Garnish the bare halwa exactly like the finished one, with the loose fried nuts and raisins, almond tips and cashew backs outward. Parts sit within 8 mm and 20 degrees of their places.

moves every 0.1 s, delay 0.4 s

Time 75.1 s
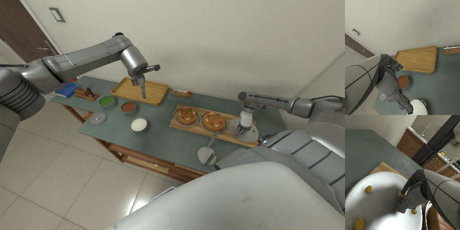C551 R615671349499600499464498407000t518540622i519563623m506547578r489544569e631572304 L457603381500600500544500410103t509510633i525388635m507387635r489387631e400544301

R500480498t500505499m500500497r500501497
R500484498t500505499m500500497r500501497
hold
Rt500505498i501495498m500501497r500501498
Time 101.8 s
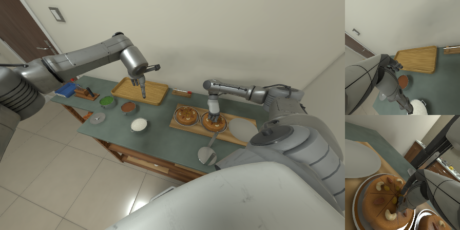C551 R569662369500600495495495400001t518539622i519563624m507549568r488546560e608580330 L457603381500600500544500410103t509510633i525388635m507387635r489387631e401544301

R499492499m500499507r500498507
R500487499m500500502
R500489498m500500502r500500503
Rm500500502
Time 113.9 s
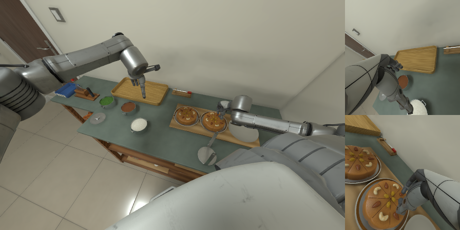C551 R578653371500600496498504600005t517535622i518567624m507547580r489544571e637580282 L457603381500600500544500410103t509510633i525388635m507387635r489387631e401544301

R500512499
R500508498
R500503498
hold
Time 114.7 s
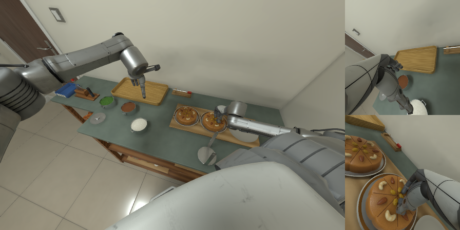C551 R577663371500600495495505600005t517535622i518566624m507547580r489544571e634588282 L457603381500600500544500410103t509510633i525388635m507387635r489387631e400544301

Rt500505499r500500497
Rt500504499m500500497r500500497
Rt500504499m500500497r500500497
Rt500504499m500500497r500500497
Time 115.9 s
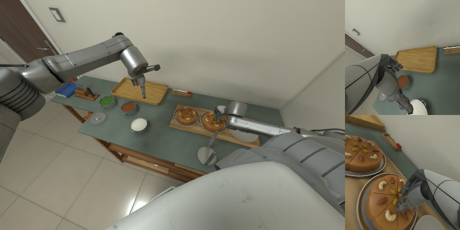C551 R577663371500600495495505600000t518540621i519562623m507547570r489545562e634587282 L457603381500600500544500410103t509510633i525388635m507387635r489387631e401544301

R504499499499492500500m500500503
R503499498499495500500m500500502
R502499498499498500500t499500500m500500499
Ri500500499r500500499
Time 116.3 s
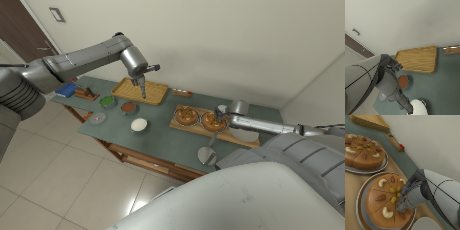C551 R579662370501600493485508599000t518541622i519561622m507547571r489545563e636581284 L457603381500600500544500410103t509510633i525388635m507387635r489387631e400544301

Rt500499500i500501500
Rt500498500i500502500
Ri500502500
Rt500497500m500500502r500499501
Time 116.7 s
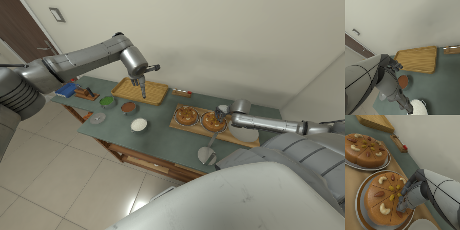C551 R580662370502600491480509598000t518541622i519561622m507547571r489545564e637578285 L457603381500600500544500410103t509510633i525388635m507387635r489387631e400544301

Ri500502501m500500505r500499504
R499498498i499502501m499500506r500499506
R499492498t499498500m499500506r500499506
R500485499t500499501m500500502
R500479499503499500500m500500502r500500502
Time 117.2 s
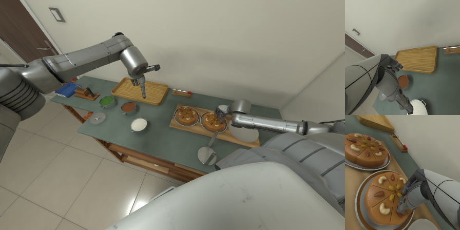C551 R580662370502600491480509598001t518538622i519564622m507547573r489544564e637579285 L457603381500600500544500410103t509510633i525388635m507387635r489387631e400544301

R500476498505499501500m500500502r500500501e506484495
R504476498506500501500r500500501e506486492
R506478499505500501500m500500502
R505487499503500501500
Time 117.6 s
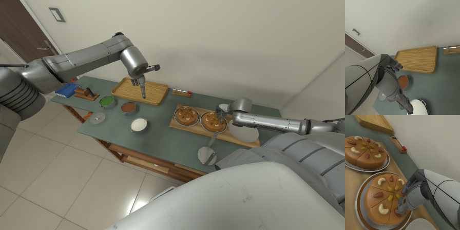C551 R580657370502600493480507598004t517536622i518565623m507547578r489543570e638575285 L457603381500600500544500410103t509510633i525388635m507387635r489387631e400544301

hold
R500499499
hold
R500496499
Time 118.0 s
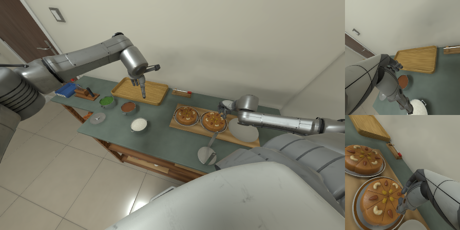C551 R581649371500600500479500598003t517536623i518565623m507547580r489543571e640569281 L457603381500600500544500410103t509510633i525388635m507387635r489387631e400544301

R502486498
R506476498t500498500i500502501
R512472497t499495500i499505501
R518475497t499491500i499508500
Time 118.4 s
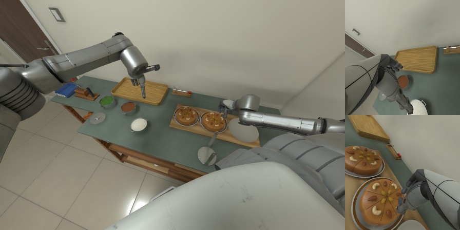C551 R582649371500600500479500598003t517536623i518565623m507547580r489543571e640569281 L457603381500600500544500410103t509510633i525388635m507387635r489387631e400544301

R524480497t498490500i498510500
R527485497t498489500i499511500
R530490497t498489501i499511501
R530493497t498491502i499508502e503490487
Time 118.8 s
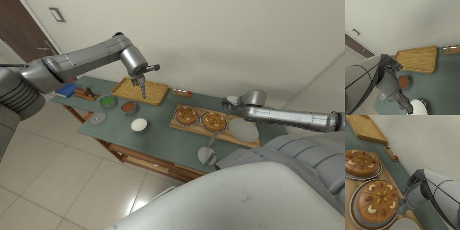C551 R586639370500600500479500598011t517531622i518570624m507547580r489543571e643558279 L457603381500600500544500410103t509510633i525388635m507387635r489387631e400544301

R526496497t499495502e503501487
R520497497e502508487
R511498498t500499501e501506493
hold
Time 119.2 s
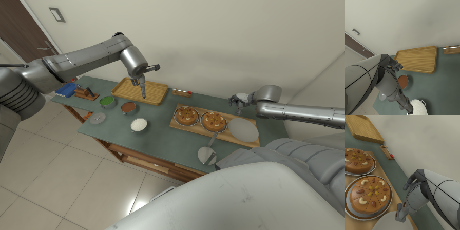C551 R598635369500600500479500598031t514518624i516584625m507547580r489543571e644550273 L457603381500600500544500410103t509510633i525388635m507387635r489387631e400544301

hold
hold
R493502494499507499500t500502498i500498498
R486505490498514499500t501505497i501495498
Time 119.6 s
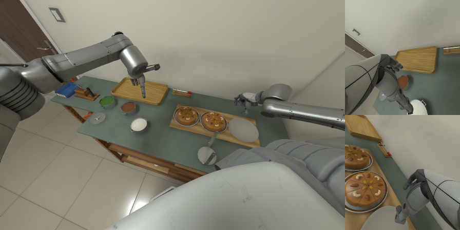C551 R604634369500600500479500598034t514516625i516585626m507547580r489543571e644552269 L457603381500600500544500410103t509510633i525388635m507387635r489387631e400544301

R482506489497519500500t502508497i501492498
R482507489496521500500t501510498i501490499e495524511
R482509490495522500500i501490500
R484510490495522500500i501495500
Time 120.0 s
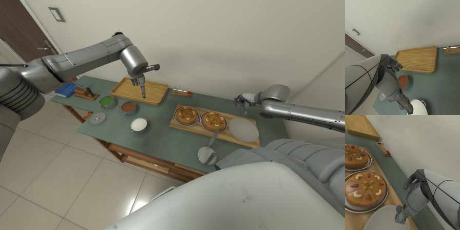C551 R601636367501600498489502599030t514518624i516583624m507547580r489543571e644557268 L457602381500600500544500410103t509510633i525388635m507387635r489387631e400544301

R485512491495522501500i500495500
R486513491495523502500t500503501i500497500
R487514491495522502500t500504501
R488515491496522502500t501504500
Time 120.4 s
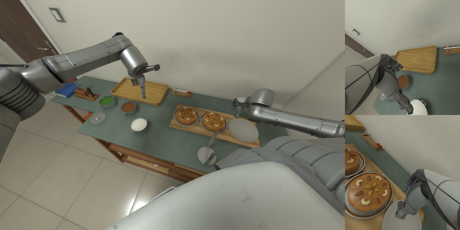C551 R595639364499600493516508598016t516527622i518572624m507547580r489543571e643565271 L457603381500600500544500410103t509510633i525388635m507387635r489387631e400544301

R490515493496520502500i501496499m500500499
R492513494497516501500i500499500m500501500
R496507496498509501500t500501500
R498502498m500500501
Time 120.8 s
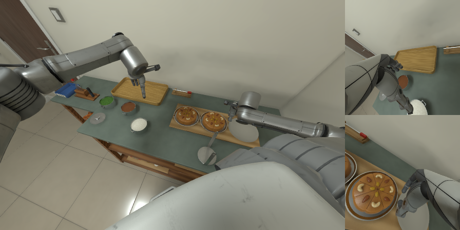C551 R589646360492599487550515585011t516531623i518569624m507547580r489543571e639579277 L457603381500600500544500410103t509510633i525388635m507387635r489387631e400544301

hold
hold
R499505500
R498512500e496506505
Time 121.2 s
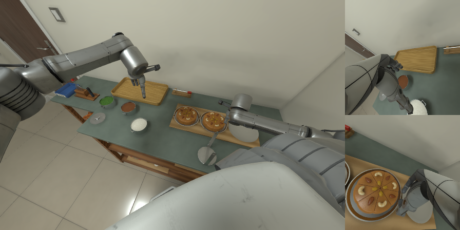C551 R586650359488598486562519576009t517533622i518569624m507547580r489543571e636585279 L457603381500600500544500410103t509510633i525388635m507387635r489387631e401544301

R498515500
R498515500
R499515500
R499515499
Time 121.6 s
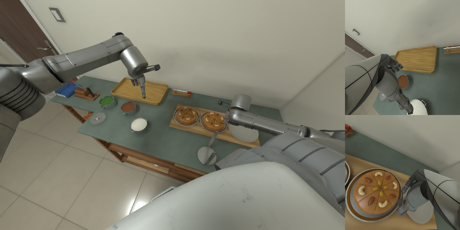C551 R586652359488598485562519576008t517533622i518569624m507547581r489543571e636586280 L457603381500600500544500410103t509510633i525388635m507387635r489387631e400544301

R500512498
R499508498
R499504498
R498500497
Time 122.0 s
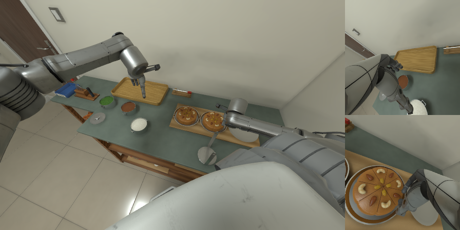C551 R586659359488598485562519576008t517533622i518569624m507547581r489543571e634590280 L457603381500600500544500410103t509510633i525388635m507387635r489387631e400544301

R498499496
R498499497
R498499497
hold
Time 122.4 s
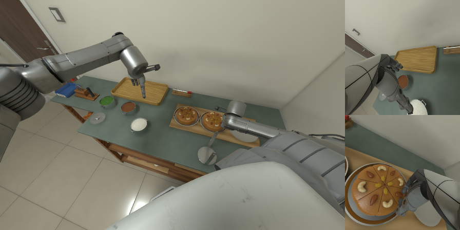C551 R585662359488598485562519576008t517533622i518568624m507547581r489543571e633592279 L457603381500600500544500410103t509510633i525388635m507387635r489387631e400544301

hold
hold
R500496499
R501493500
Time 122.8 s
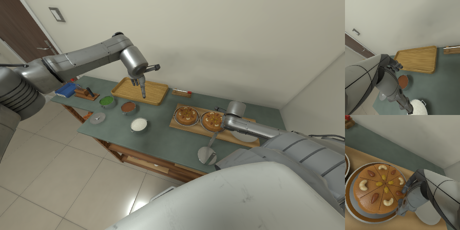C551 R585662358488598485562519576008t517533622i518568624m507547581r489543571e633592279 L457603381500600500544500410103t509510633i525388635m507387635r489387631e401544301

R501488500
R500483499
R500481498e504488505
R500482497
R501482496
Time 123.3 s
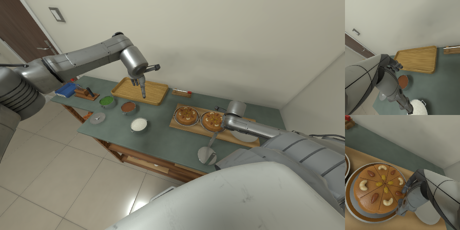C551 R585660358488598485562519576008t517533622i518569624m507547581r489543571e633591279 L457603381500600500544500410103t509510633i525388635m507387635r489387631e401544301

R501484495
R501489497
hold
hold
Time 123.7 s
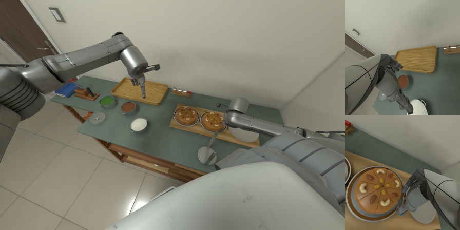C551 R585653358488598486562519576008t517533622i518569624m507547581r489543571e636586279 L457603381500600500544500410103t509510633i525388635m507387635r489387631e400544301

hold
R499503501505502502500t500498500i500502500
R499508503510504505500
R499514503514504507500
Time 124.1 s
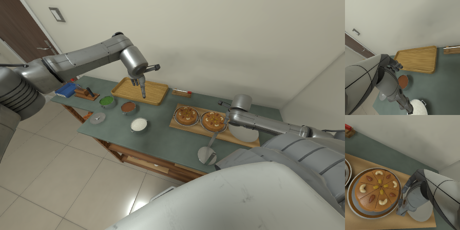C551 R586650357488598485562519576008t517533622i518569624m507547581r489543571e636585279 L457603381500600500544500410103t509510633i525388635m507387635r489387631e400544301

R500518502514504507500
R500520500511503506500
R500520500508502504500e492518483
R499515500
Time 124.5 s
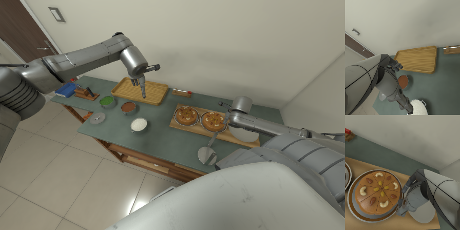C551 R585652359483598495564515576011t517531622i518570624m507547581r489543571e635590272 L457603381500600500544500410103t509510633i525388635m507387635r489387631e401544301

R499510499
hold
hold
Rt500502500i500498500
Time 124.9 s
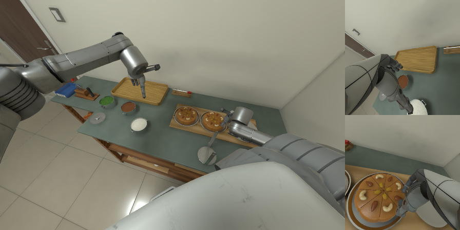C551 R585661361477597509566509575011t516531622i518571624m507547581r489543571e632598265 L457603381500600500544500410103t509510633i525388635m507387635r489387631e400544302

Rt501505500i501495500
hold
Rt501505500i500495500
Rt500501500i500499500
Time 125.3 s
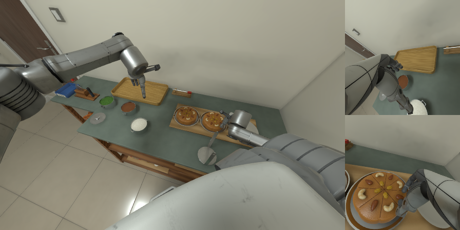C551 R585662361476597510566509575011t516531622i518570624m507547581r489543571e632599264 L457603381500600500544500410103t509510633i525388635m507387635r489387631e401544301

Rt500504499i500496498m500500498r500500499
Rt500502500i500498500m500500499r500500501
Rt500502499i500498499r500500499
Rt500500501i500500501m500500501r500500501
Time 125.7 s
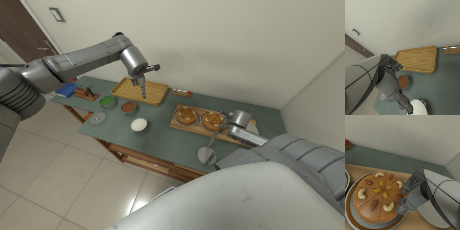C551 R585663361476597510566509575003t517537622i519565624m507547581r489543571e632599264 L457603381500600500544500410103t509510633i525388635m507387635r489387631e401544301

Rt500501500i500499500r500500499
Rt500504499i500496499m500500498r500500498
Rt500501500i500499500m500501501r500500501
Rt500497500i500503500r500500501
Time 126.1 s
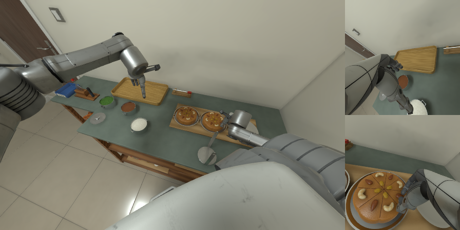C551 R585662361476597510566509575000t518539622i519563623m507547579r489543571e632599264 L457603381500600500544500410103t509510633i525388635m507387635r489387631e401544301

Rt499495501i499505501
hold
hold
hold
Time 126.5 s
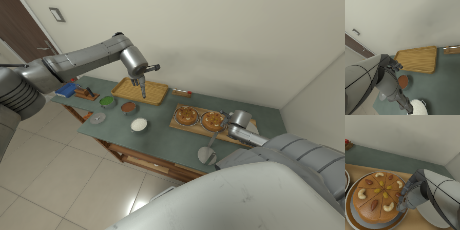C551 R585662361476597510566509575000t518541622i519561623m507547579r489543571e632599264 L457603381500600500544500410103t509510633i525388635m507387635r489387631e401544301

R500495499
R500489499499500499500
R500481499496496496500
R500476499491491492500
R502473498489488490500
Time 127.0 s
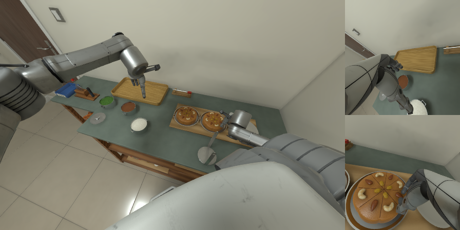C551 R585662361476597510566509575004t517536622i518566624m507548581r489543571e632599264 L457603381500600500544500410103t509510633i525388635m507387635r489387631e401544301

R503474497489489490500
R502483497493493493500e506474521
R500492498
hold
